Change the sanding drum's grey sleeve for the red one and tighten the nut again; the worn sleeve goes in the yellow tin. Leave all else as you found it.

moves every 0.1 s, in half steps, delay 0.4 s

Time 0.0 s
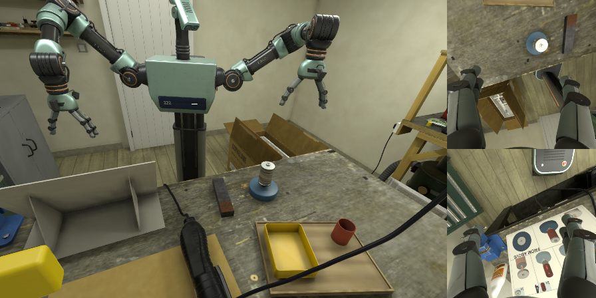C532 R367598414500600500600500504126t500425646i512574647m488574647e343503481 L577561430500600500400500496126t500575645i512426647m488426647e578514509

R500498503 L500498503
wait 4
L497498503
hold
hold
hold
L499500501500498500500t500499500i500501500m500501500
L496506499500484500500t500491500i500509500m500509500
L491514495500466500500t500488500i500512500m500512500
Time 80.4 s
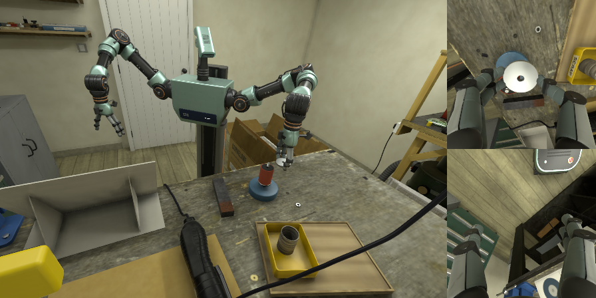C532 R362627476500600500596500472126t500425646i512574647m488574647e361532547 L565615414500600500507500400049t500533645i512466647m488468646e592549489

L492512507
L498504504
hold
hold
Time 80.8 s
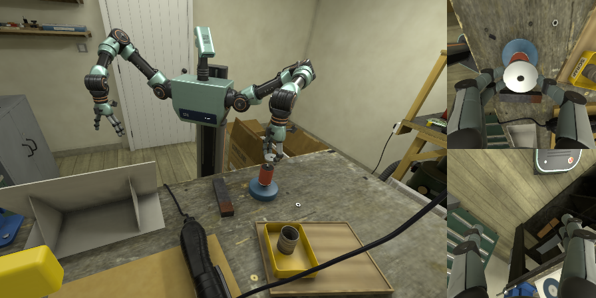C532 R362627476500600500596500472126t500425646i512574647m488574647e361532547 L556616420500600500526500404049t500533645i512466647m488468646e591546491

hold
L499500502
L500504500
L498508499
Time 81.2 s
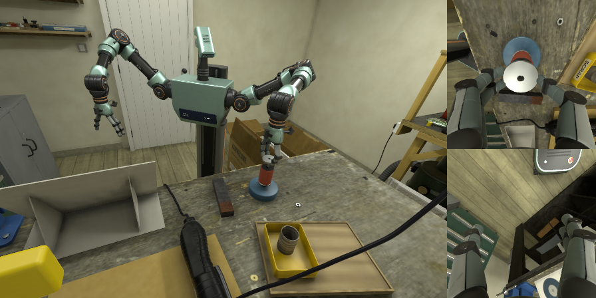C532 R362627476500600500596500472126t500425646i512574647m488574647e361532547 L555618420500600501528501404049t500533645i512466647m488468646e591547490

L498508499
L499508502
L501506503
L500508504
L501508503
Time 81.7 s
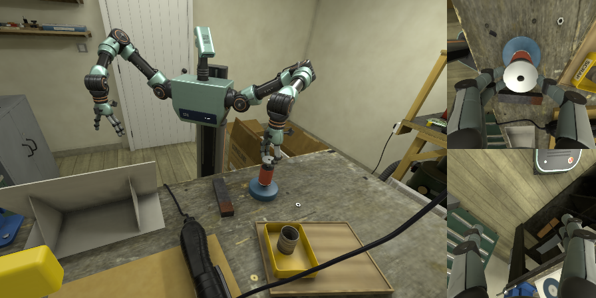C532 R362627476500600500596500472126t500425646i512574647m488574647e361532547 L554619420499600501528501404049t500533645i512466647m488468646e591547489

L499510502
L499508502
L498508504
L498508504
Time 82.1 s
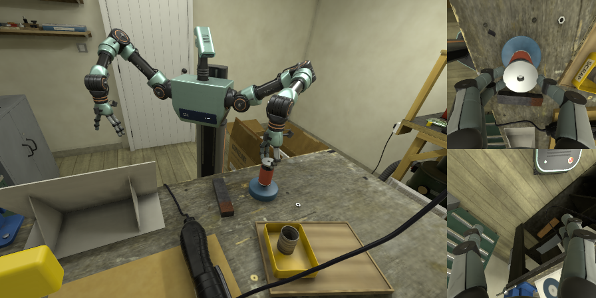C532 R362627476500600500596500472126t500425646i512574647m488574647e361532547 L554621420500600501528501404049t500533645i512466647m488468646e591548489

L501508503
L501508503
L499508502
L499508502498500499500
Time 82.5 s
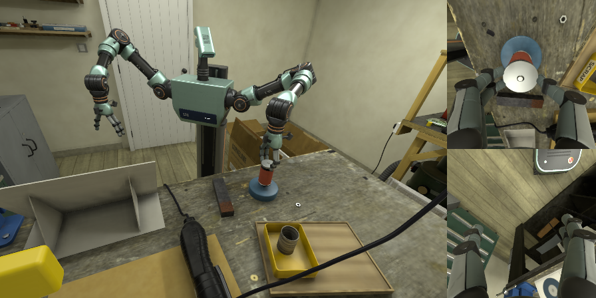C532 R362627476500600500596500472126t500425646i512574647m488574647e361532547 L554623420500600501528501404049t500533645i512466647m488468646e592549488

L499508502
L499496502500500500500
hold
hold
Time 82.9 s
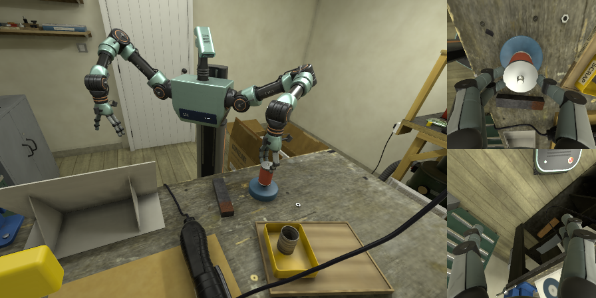C532 R362627476500600500596500472126t500425646i512574647m488574647e361532547 L554626420499600501528501404049t500533645i512466647m488468646e593551488

hold
hold
hold
Lt500487497i500512498m500510498
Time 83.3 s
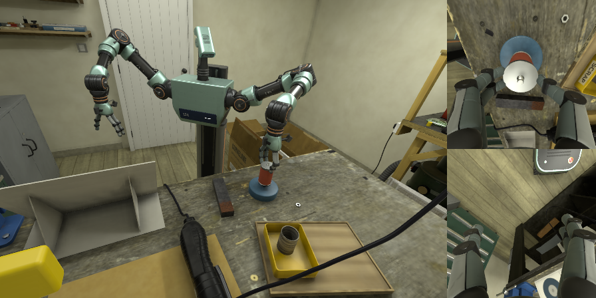C532 R362627476500600500596500472126t500425646i512574647m488574647e361532547 L554626420500600501528501404049t500533645i512466647m488468646e592550487

Lt500494499i500505499m500504499
Lt500501500i500499500m500499500
L499496502t500502500i500498500m500498500
L499488502t500503500i500497500m500497500
L501478503t500504500i500496500m500496500
L500472504t500510500i500490500m500491500
L500472504t500510500i500492500m500491500
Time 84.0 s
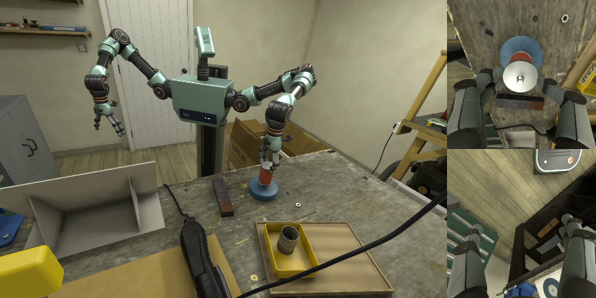C532 R362627476500600500596500472126t500425646i512574647m488574647e361532547 L554626420500600500528501404052t500534646i512464647m488466647e592550487

L501474503i500495500
L501478503
L501484503
hold
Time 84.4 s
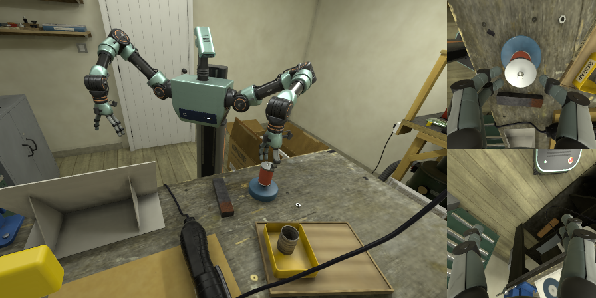C532 R362627476500600500596500472126t500425646i512574647m488574647e361532547 L554622420500600500528500404065t500541646i512457647m488460647e592549488

hold
hold
Lt500502501i500499500m500498501
Lt500509502i500492501m500491502
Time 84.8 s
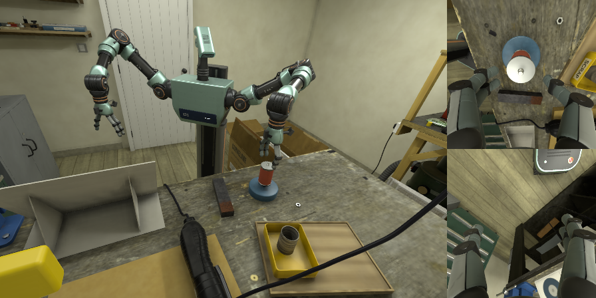C532 R362627476500600500596500472126t500425646i512574647m488574647e361532547 L554618420500600500528500404074t500546646i512455647m488456647e590546490

Lt500518502i500482501m500481502
Lt500521500i500479500m500477500
Lt500518498i500480498m500481498
Lt500511498i500487498m500489498
Lt500508499
Lt500503499
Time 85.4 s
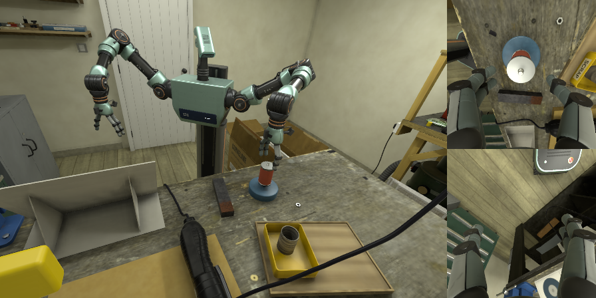C532 R362627476500600500596500472126t500425646i512574647m488574647e361532547 L554618420500600500528500404085t500552647i512450648m488449648e590546490

hold
L504494500500498500500t500491500i500509501m500508500
L513484495500496500500t500488500i500513500m500512500
L532482489500492500500t500489500i500512500m500511500
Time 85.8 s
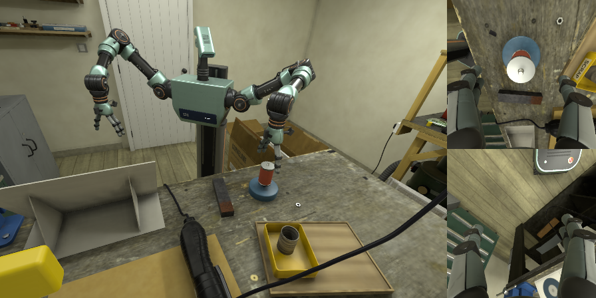C532 R362627476500600500596500472126t500425646i512574647m488574647e361532547 L554618420500600500528500404126t500573646i512427647m488427647e590546490

L552490478502486501500t500492499i500510499m500510499
L575504469502480501500t500494500i500511500m500510500
L592516460502476501500t500495500i500511500m500511500
L598526456503472499500t500494500i500512500m500511500
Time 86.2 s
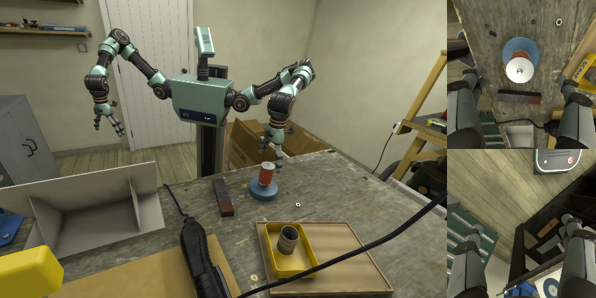C532 R362627476500600500596500472126t500425646i512574647m488574647e361532547 L555617419500600501530501405116t500567646i512434647m488434647e590546490

L600530457504470500500t500493499i500512495m500511497
L600536457504468500500t500492500i500512491m500511493
L596540457503466499500t500492500i500513485m500512486
L581546461502462496500t500491497i500511489m500512487
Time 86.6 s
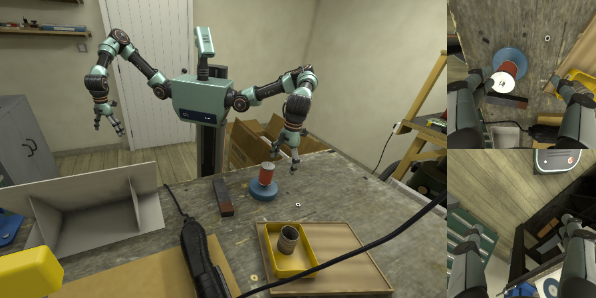C532 R362627476500600500596500472126t500425646i512574647m488574647e361532547 L569617413498600502542502409094t500558646i512448647m488447647e594552488

L563554470500458496500t500491493i500510493m500511491
L533556482498460495500t500491490i500503498m500505497
L504556495498460495500t500488487i500504499m500502499
L479560508495458496500t500489490m500503499
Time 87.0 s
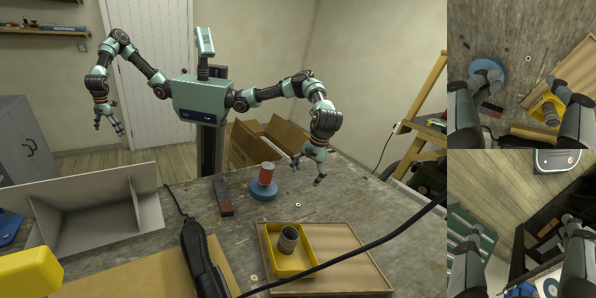C532 R362627476500600500596500472126t500425646i512574647m488574647e361532547 L587624405497600505558506419072t500550646i512462640m488460642e592556480

L459566516494456495500t500492494
L453564520493460497500t500496500m500501500
L461556517496468498500t500504504i500503499m500503499
L474544512498480499500t500506502i500501500m500501500
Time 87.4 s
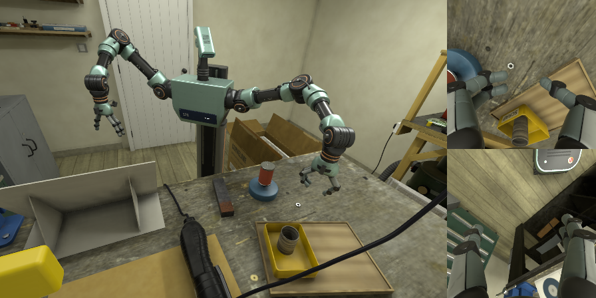C532 R362627476500600500596500472126t500425646i512574647m488574647e361532547 L598637399498600505581504442047t500536635i512473631m488472631e590560473

L488534507498490499500t500497498
L496520503
L500508504i500499500
hold
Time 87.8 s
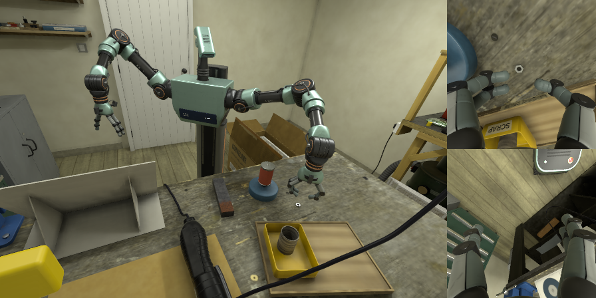C532 R362627476500600500596500472126t500425646i512574647m488574647e361532547 L590650401499600501594501467038t500529631i512475630m488474630e594565476

Lt500499500
hold
L499498502
hold
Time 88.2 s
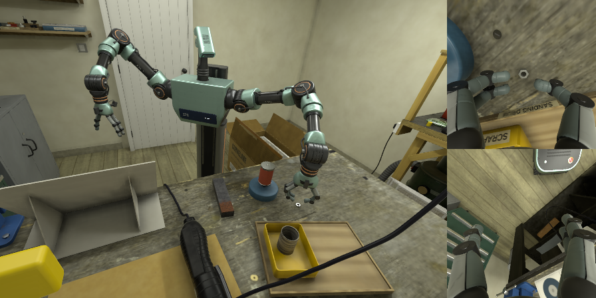C532 R362627476500600500596500472126t500425646i512574647m488574647e361532547 L589656402500600500596500471035t500527629i512475631m488475630e594566475

hold
hold
L501498503500514500500t500499500i500501500
L502502501500530500500t500496499i500503499m500503499
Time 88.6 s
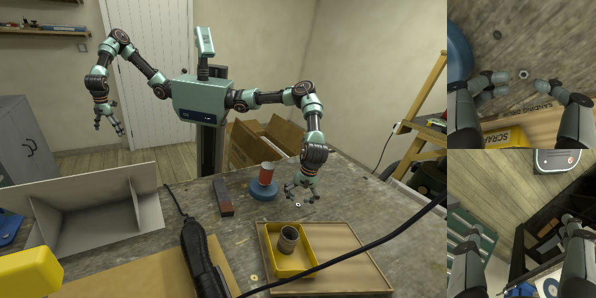C532 R362627476500600500596500472126t500425646i512574647m488574647e361532547 L589656402500600500596500471034t500526629i512475631m488475630e594566476

L502504501500540500500t500499500i500501500m500501500
L502508501500542500500t500496498i500503499m500504499
L502512501500536500500t500501500i500501500m500501500
L502518501500528500500t500497499i500503499m500503499
L501518503498514499500t500500501i500501500m500500501
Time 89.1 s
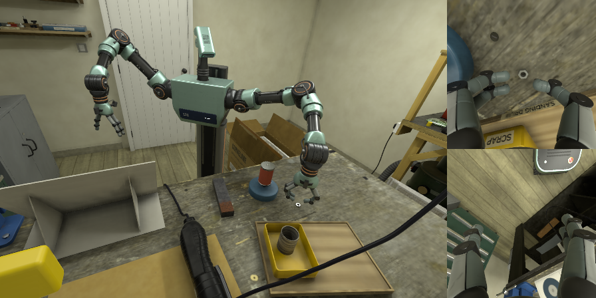C532 R362627476500600500596500472126t500425646i512574647m488574647e361532547 L589656402500600500594500465034t500526629i512475631m488475630e594566475

L501516503t500497499i500503499m500503499
L500510504t500501501i500500501m500500501
L500502504500500500500i500499501
L499498502
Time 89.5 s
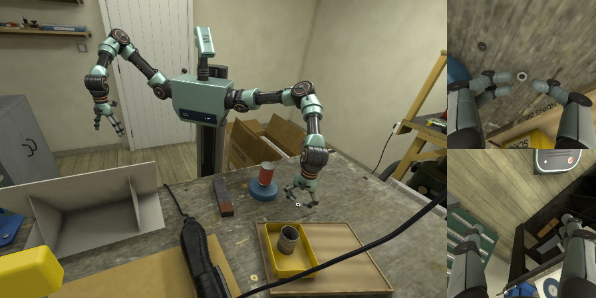C532 R362627476500600500596500472126t500425646i512574647m488574647e361532547 L589658402500600500581500441029t500523628i512477630m488478630e593566473

hold
hold
hold
L498500504
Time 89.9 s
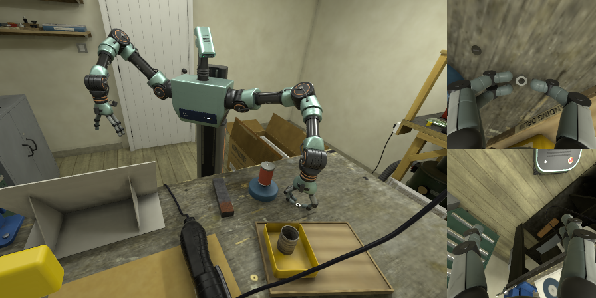C532 R362627476500600500596500472126t500425646i512574647m488574647e361532547 L590662402500600500578500438027t500522629i512479630m488479630e593567473

L498504504
L498506504
L499506502
L501506503
L501506503
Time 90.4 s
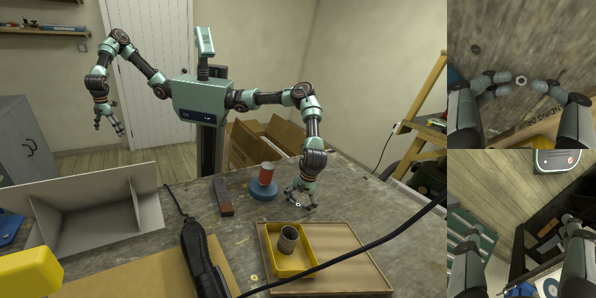C532 R362627476500600500596500472126t500425646i512574647m488574647e361532547 L589662402500600500578500438028t500523629i512478630m488479630e593567473

L499498502m500499500
hold
L501498503
hold
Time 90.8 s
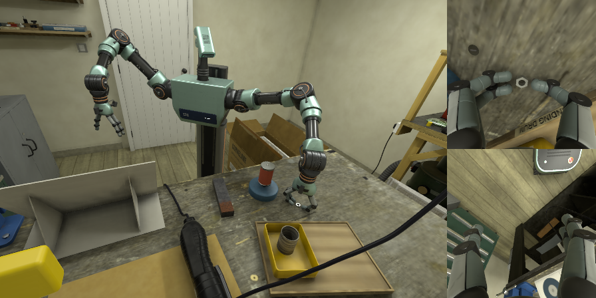C532 R362627476500600500596500472126t500425646i512574647m488574647e361532547 L589663402500600500578500438028t500523629i512478630m488479630e592567472

hold
hold
Lt500497500i500503500m500503500
Lt500495500i500505500m500505500
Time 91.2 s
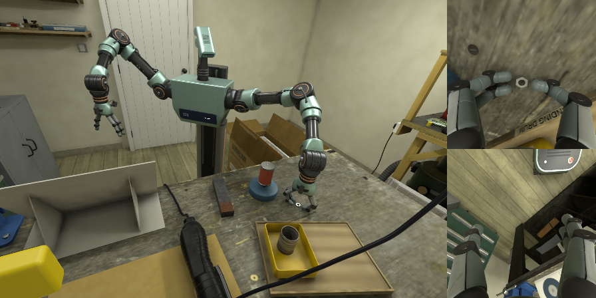C532 R362627476500600500596500472126t500425646i512574647m488574647e361532547 L589663401500600500578500438028t500523629i512478630m488478630e592567472

L501500503
L499502502t500497500i500505500m500505500
L498504504t500498500i500505500m500504500
Lt500498500m500504500
L501502503t500497501i500504501m500504501
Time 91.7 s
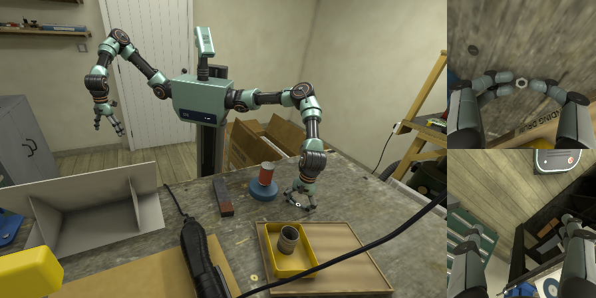C532 R362627476500600500596500472126t500425646i512574647m488574647e361532547 L589663402500600500578500438022t500520629i512481630m488481630e592567472

Lt500497501i500504501m500504501
L501504503t500496501i500501501m500504501
Lt500502500i500499500m500505500
L501504503m500505500
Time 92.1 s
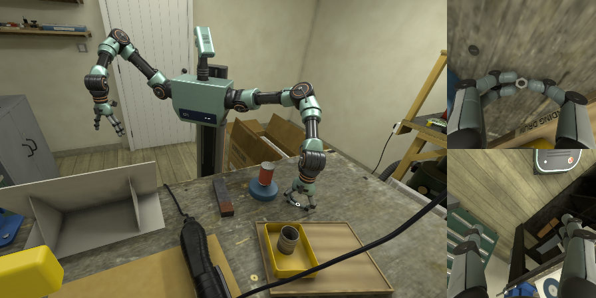C532 R362627476500600500596500472126t500425646i512574647m488574647e361532547 L589664402500600500578500438014t500517629i512486630m488486630e592567472

Lm500505500
Lm500505500
Lt500498500i500501500m500499500
Lt500495499i500502500m500500499
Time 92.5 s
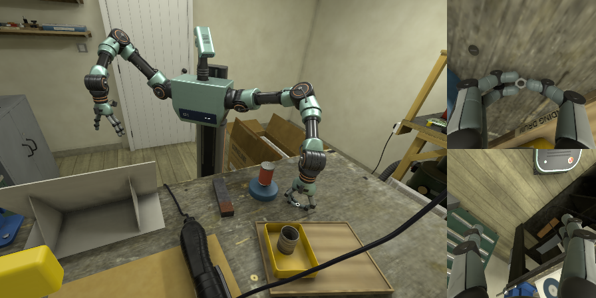C532 R362627476500600500596500472126t500425646i512574647m488574647e361532547 L589663402500600500578500438010t500515630i512488631m488489631e592567472

Lt500494498i500504499m500501499
Lm500502499
L501498503t500495498i500505498m500503499
hold
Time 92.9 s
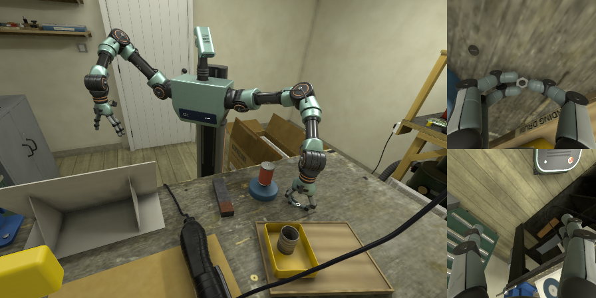C532 R362627476500600500596500472126t500425646i512574647m488574647e361532547 L589664402500600500578500438010t500517629i512487630m488492630e592567472

L501496503t500496499
L498492504t500497499i500504498
L498486504
L499476502
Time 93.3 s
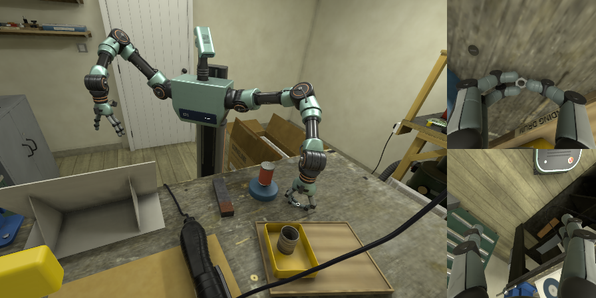C532 R362627476500600500596500472126t500425646i512574647m488574647e361532547 L589664402500600500578500438008t500515629i512487630m488492630e592567472

L499466502
L495452506500494500500
L489440510500486500500
L478426514500476500500
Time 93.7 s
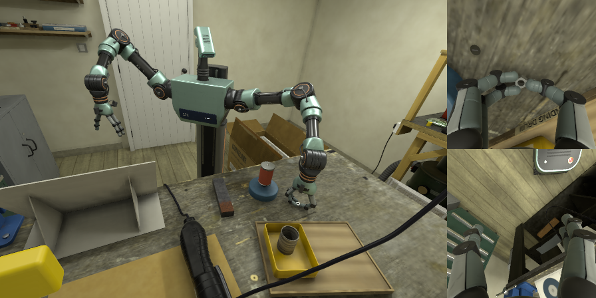C532 R362627476500600500596500472126t500425646i512574647m488574647e361532547 L589663402500600500578500438008t500515629i512487630m488492630e593567473

L471416519500466500500
L463410522500458500500
L457410526500452500500i500505498
L453412529500448500500t500496499m500504498
